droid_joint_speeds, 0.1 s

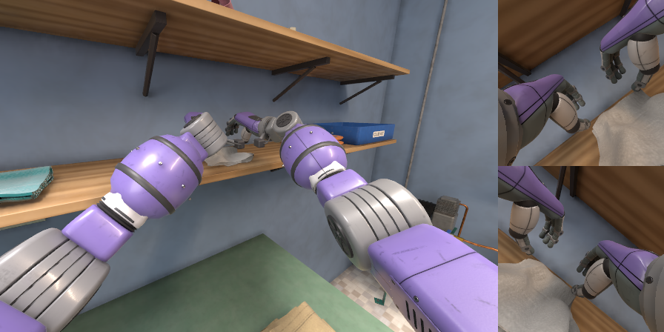R joints 108 5 -24 27 75 -37 -49, 795 -53 557, 69 39 -61, 47 41 78, 29, tips 15 25 125, 21 69 125, 4 69 125, -12 70 122. L joints 101 3 -48 62 -11 -65 50, 754 51 558, 77 20 -61, -61 -8 -79, 29, tips 15 -25 124, 21 -69 125, 4 -69 125, -12 -70 121. Torso joints 495. Base. Head -8 15. Camera 143 -13 637, 96 -14 -26, -14 -99 0

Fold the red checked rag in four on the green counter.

[-0.01, 0.02, 0.02, 0.06, 0.01, 0.03, 0.00, 0.69, 0.000, 0.000, 0.000, 0.000, 0.000, 0.000, 0.000, 0.000, 0.000, 0.000, 0.000, 0.000, 0.05, -0.02, 0.03, -0.02, 0.02, -0.02, -0.05, 0.69, 0.000, 0.000, 0.000, 0.000, 0.000, 0.000, 0.000, 0.000, 0.000, 0.000, 0.000, 0.000, 0.000, 0.000, 0.000, 0.00, 0.00, 0.00]
